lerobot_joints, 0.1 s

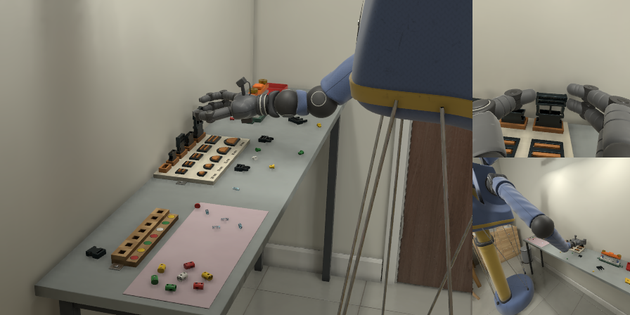R joints 1 65 -47 91 36 -1 149, 754 -600 105, 99 7 -15, 9 -99 7, 52, tips 0 -37 164, 15 36 166, -15 38 167. Torso joints 881. Base. Camera -73 1279 722, 33 -88 -35, -93 -36 1
{"j1.pos": 1.3, "j2.pos": 64.7, "j3.pos": -46.8, "j4.pos": 91.2, "j5.pos": 35.9, "j6.pos": -1.4, "j7.pos": 149.3, "grip.pos": 34, "thumb_x.pos": 0.0, "thumb_y.pos": -37.1, "thumb_z.pos": 163.7, "index_x.pos": 15.2, "index_y.pos": 36.1, "index_z.pos": 166.3, "middle_x.pos": -15.2, "middle_y.pos": 38.1, "middle_z.pos": 167.0, "t1.pos": 880.5, "forward.pos": 0.0, "left.pos": 0.0, "turn_left.pos": 0.0}

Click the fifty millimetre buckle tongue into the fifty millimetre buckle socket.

{"j1.pos": 1.1, "j2.pos": 64.4, "j3.pos": -46.3, "j4.pos": 90.8, "j5.pos": 35.5, "j6.pos": -1.0, "j7.pos": 151.6, "grip.pos": 32, "thumb_x.pos": 0.0, "thumb_y.pos": -36.0, "thumb_z.pos": 163.5, "index_x.pos": 15.2, "index_y.pos": 36.2, "index_z.pos": 166.3, "middle_x.pos": -15.2, "middle_y.pos": 36.4, "middle_z.pos": 166.3, "t1.pos": 880.5, "forward.pos": 0.0, "left.pos": 0.0, "turn_left.pos": 0.0}
